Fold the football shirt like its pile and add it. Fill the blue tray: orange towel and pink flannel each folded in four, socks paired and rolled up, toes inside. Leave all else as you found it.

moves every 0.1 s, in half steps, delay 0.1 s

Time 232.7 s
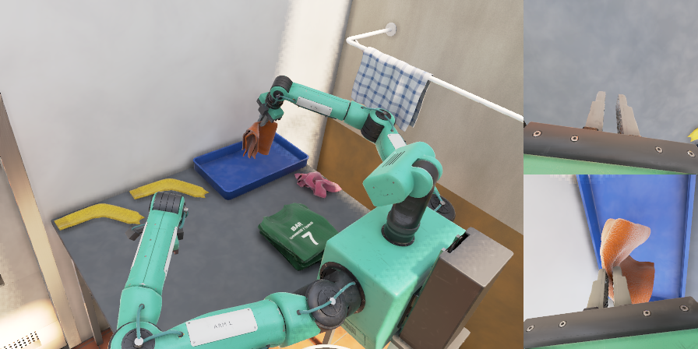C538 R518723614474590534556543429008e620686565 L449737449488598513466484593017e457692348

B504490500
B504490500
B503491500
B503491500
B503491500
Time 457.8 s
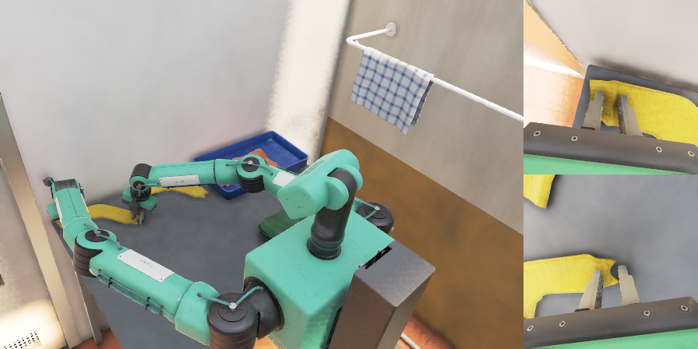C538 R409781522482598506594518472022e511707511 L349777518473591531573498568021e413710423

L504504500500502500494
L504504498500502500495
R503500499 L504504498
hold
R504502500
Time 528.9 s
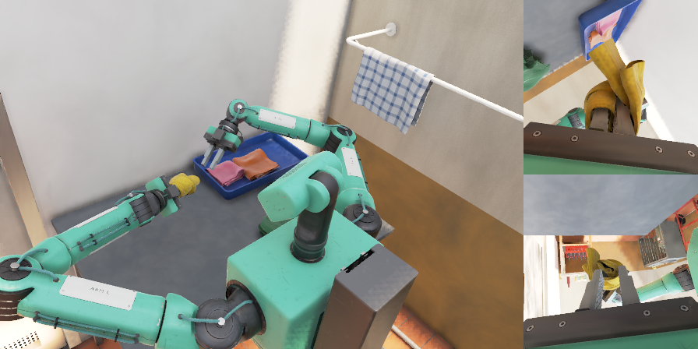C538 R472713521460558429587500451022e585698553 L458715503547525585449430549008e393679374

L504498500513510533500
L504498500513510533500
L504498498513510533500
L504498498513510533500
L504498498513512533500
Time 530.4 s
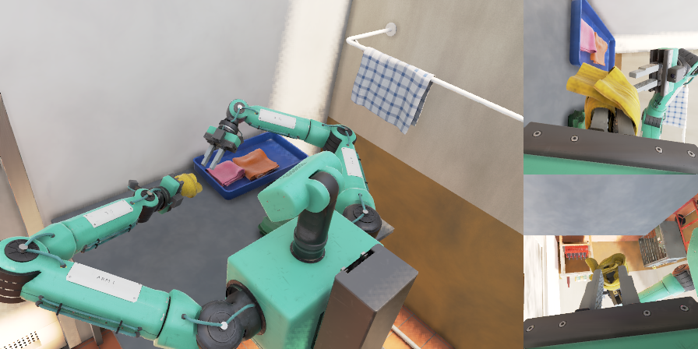C538 R472712521460558429587500451022e585698553 L460715503546531583541409511008e396670376

L503498499508506514500
L501498498505504507500
hold
hold
hold
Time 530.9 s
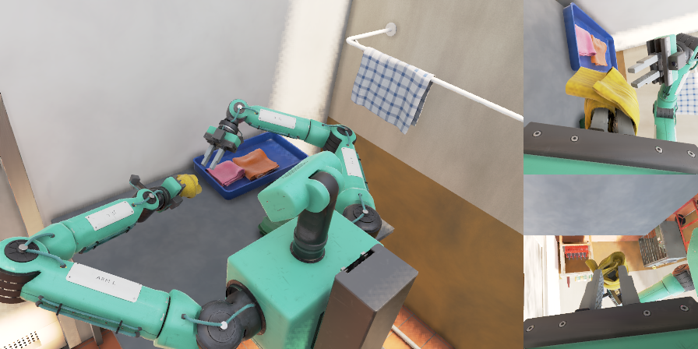C538 R472713521460558429587500451022e585698553 L460715503546531583552415503008e396670376

hold
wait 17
R499500495505500499540
R495504493510500494540
R493508489514500492540
R490512485517500491540
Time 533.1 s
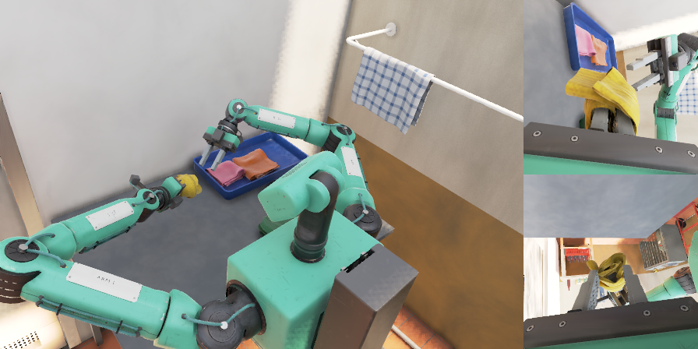C538 R471713520461561431587500451045e584697552 L460715503546531583552415503008e396670376

R489512482519498490529
R489512482520498489500
R489510482520500489500
R489512482519500490500
R490510481519500490500 L501498498
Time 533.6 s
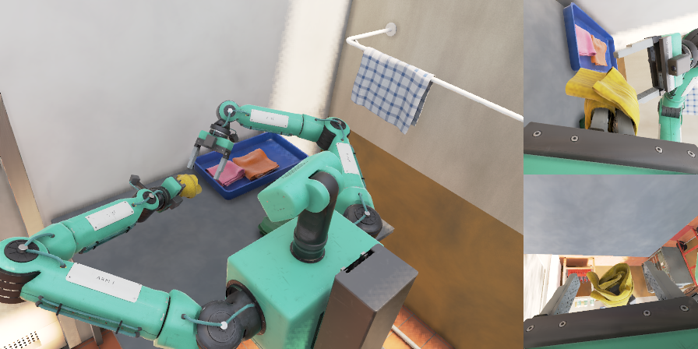C538 R468717516469575442588500452092e577690551 L460715503546531583552415503008e396670376

R489510480520500489500
R487508479520500489500
R490510478519502490500
R490508478519502490500e468466487
R490508478519500490500
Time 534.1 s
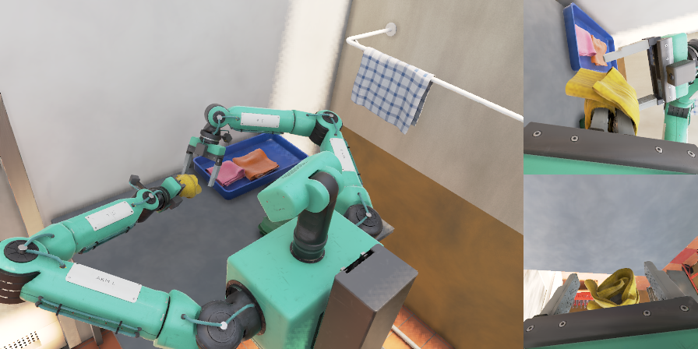C538 R465720511477588458588500452092e569683549 L460715503546531583552415503008e396670376

R490506478517500491500
R491506479516500493500
R495504485513500494500
R497502489507500495500
R499500493504500498500
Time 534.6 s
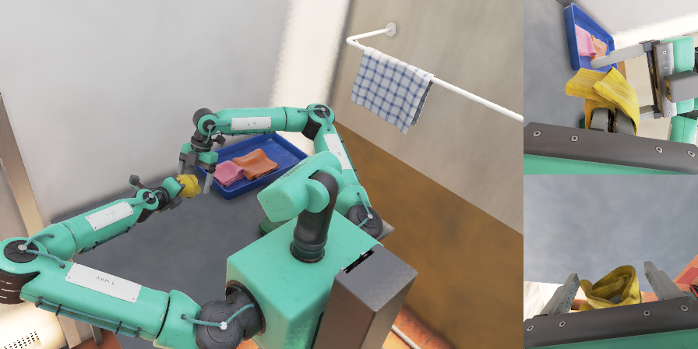C538 R462722506484595472588500452092e561675545 L460715503546531583552415503008e396670376

hold
hold
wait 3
R501498498500500500497
hold
hold
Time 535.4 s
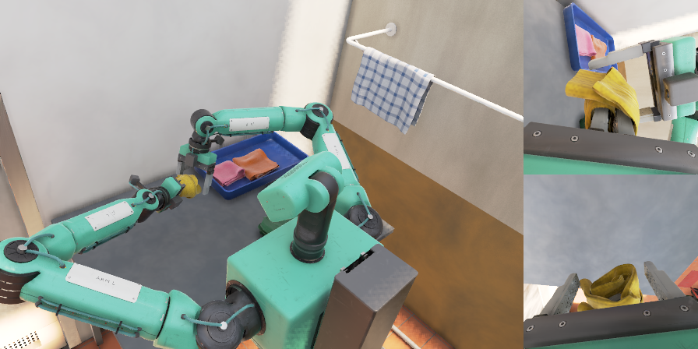C538 R461722505485595473588500452092e559674545 L460715503546531583552415503008e396670376

R503498499500500500497
hold
R503498499500500500497
hold
R503498499502500501497
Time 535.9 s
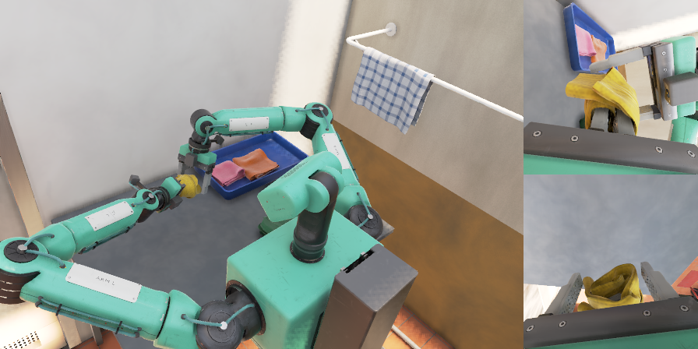C538 R461722505486595473588500452083e559674545 L460715503546531583552415503008e396670376

hold
R501498498499500502497
hold
R503498499500500500497
hold
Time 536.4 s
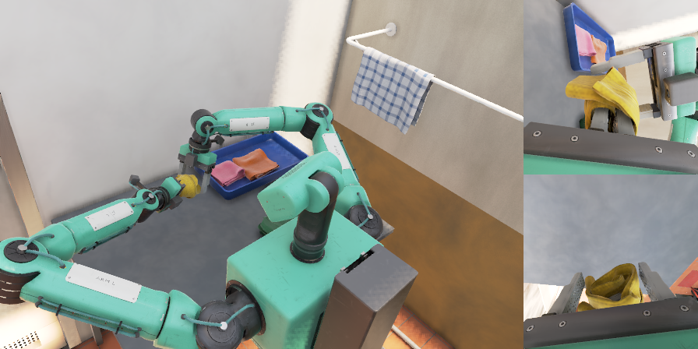C538 R461722505485595473588500452077e559675545 L460715503546531583552415503008e396670376

R503498499500500500497
hold
R501500498500500500497
hold
R503498499500500500497
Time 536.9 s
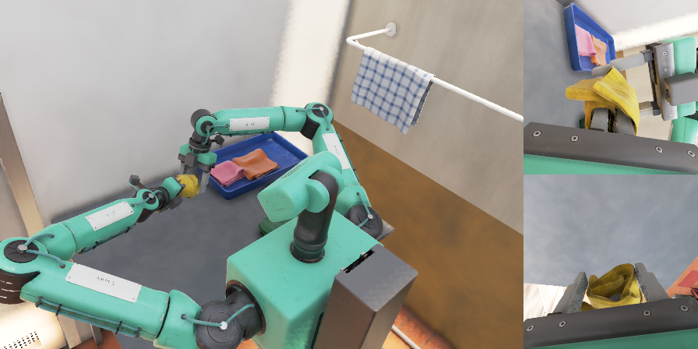C538 R461723505485595473588500452068e559675545 L460715503546531583552415503008e396670376

hold
R503498499500500500497
hold
R501498498500500500497
hold
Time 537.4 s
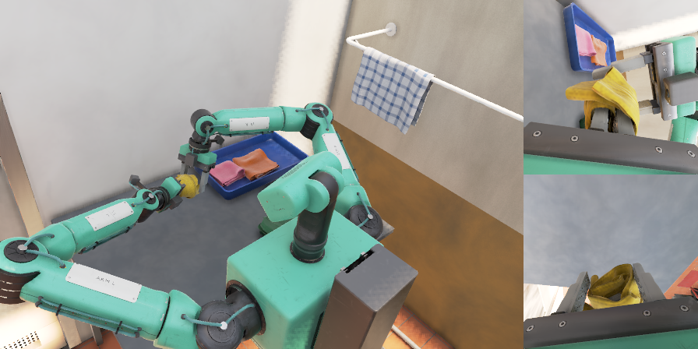C538 R461722505485595473588500452062e559675545 L460715503546531583552415503008e396670376

R503498499500500500497
hold
R503498499502500501497
hold
R502498497500500500497
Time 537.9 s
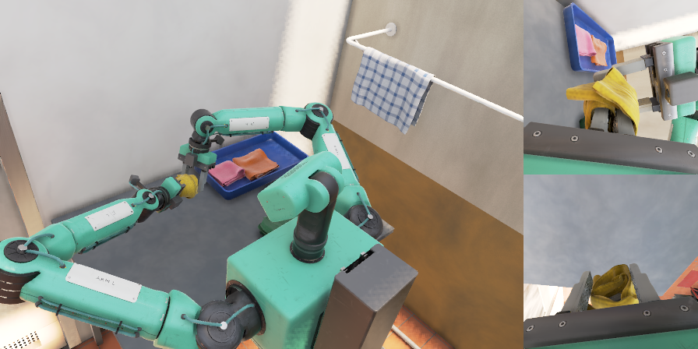C538 R461722505485595473588500452054e559674545 L460715503546531583552415503008e396670376

hold
R503498499500500500497
hold
R503498499500500500497
hold
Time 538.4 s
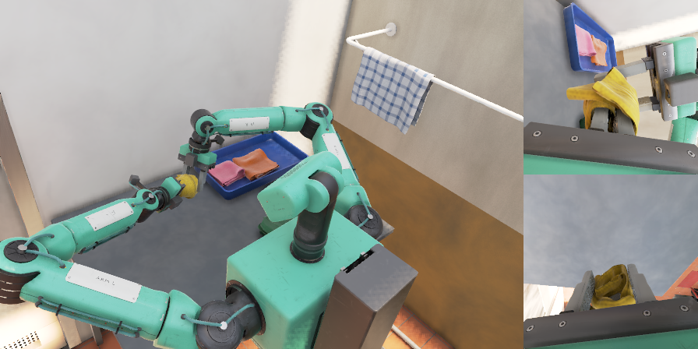C538 R461722505485595473588500452048e559674545 L460715503546531583552415503008e396670376

R501500498500500500497
hold
R501498498499500502497
hold
R503498499500500500497
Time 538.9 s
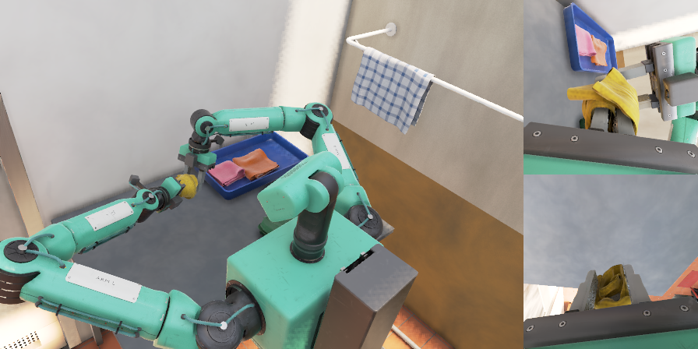C538 R461722505485595473588500452039e559675545 L460715503546531583552415503008e396670376

hold
R503498499500500500497
hold
R503498499500500500497
hold
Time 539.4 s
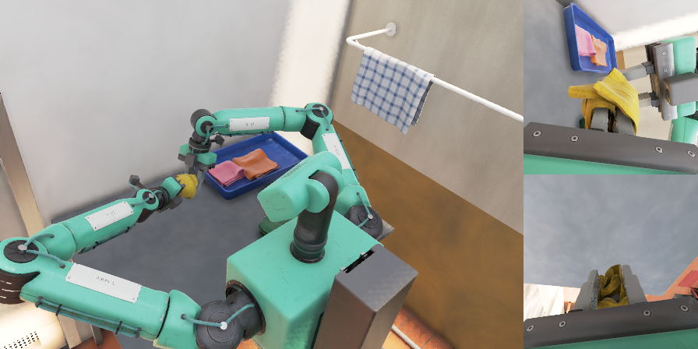C538 R461722505485595473588500452033e559675545 L460715503546531583552415503008e396670376

R501498498502500501497
hold
R501498498500500500497
hold
R503498499500500500497
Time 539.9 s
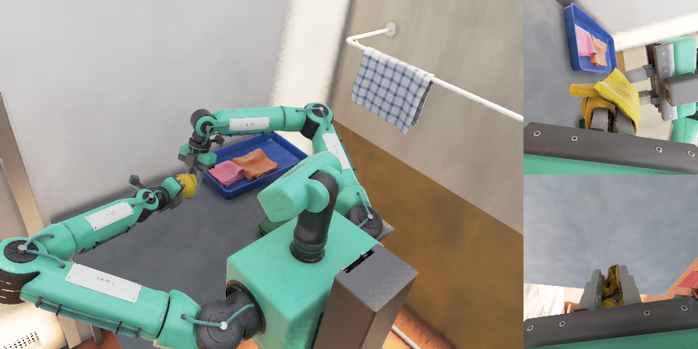C538 R461722505485595473588500452025e559674545 L460715503546531583552415503008e396670376

hold
R503498499500500500497
hold
R501498498499500502497
hold
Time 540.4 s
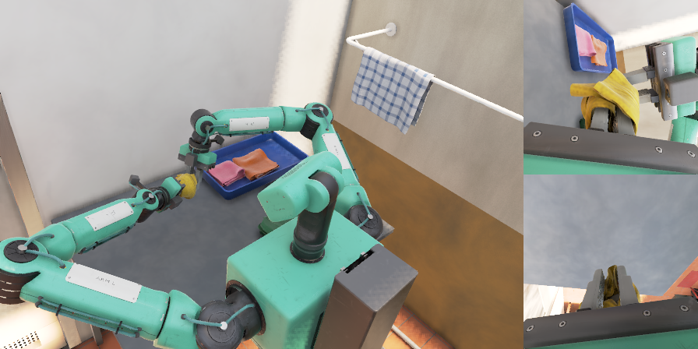C538 R461722505485595473588500452017e559675545 L460715503546531583552415503008e396670376

R501498498500500500497
hold
R501498498500500500497
hold
R503498499502500501497
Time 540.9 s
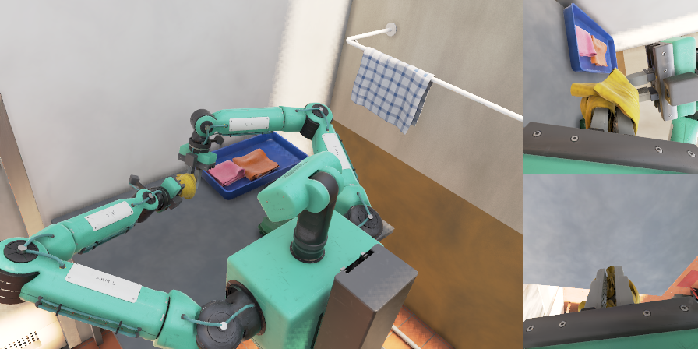C538 R461722505485595473588500452012e559675545 L460715503546531583552415503008e396670376

hold
R501498498500500500497
hold
hold
L505498499500500500506
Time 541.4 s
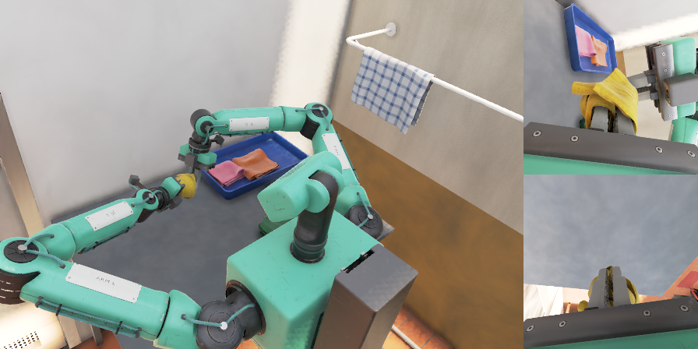C538 R461722505486595473588500452007e559675545 L460715503546531583552415503008e396670376

hold
L503500499
L503500499
hold
hold
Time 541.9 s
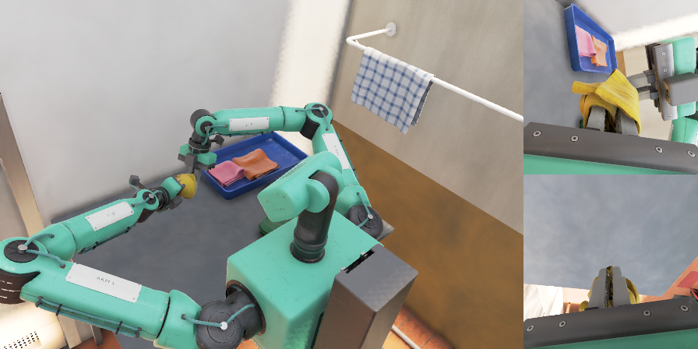C538 R461722505486595473588500452007e559675545 L460715503546531583552415503014e396670376

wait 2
R502498501
R505500503
R508500507
R508502509
R508502509
R508502509
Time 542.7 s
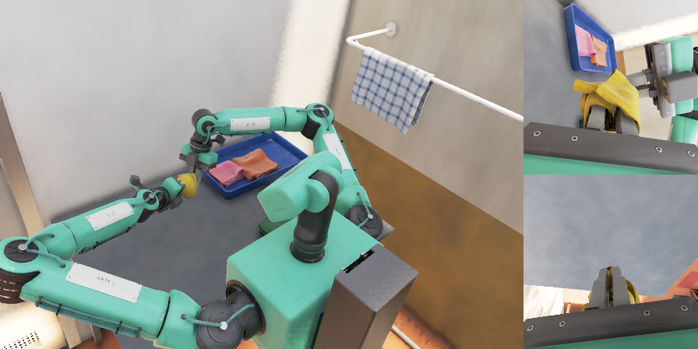C538 R463723507485595473588500452007e561675545 L460715503546531583552415503014e396670377

R508502509
R508502509
R508502509
R507502508
R508500507
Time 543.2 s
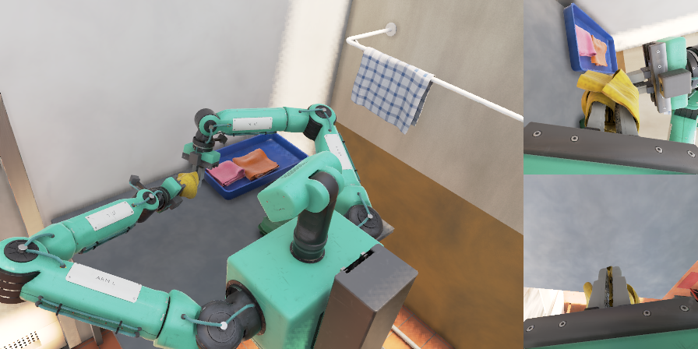C538 R464724509485595473588500452007e562676546 L460715503546531583552415503014e396670376

R508500507
R506500506
R505500503499502502500
hold
hold
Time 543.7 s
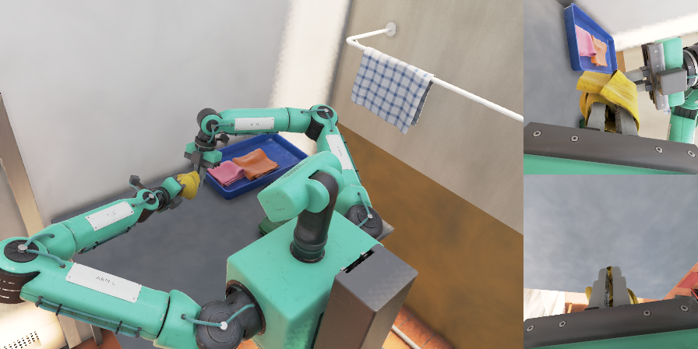C538 R465725511485595473587500451007e564677547 L460715503546531583552415503014e396670376

hold
hold
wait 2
R499498497
R499496495
R498496492
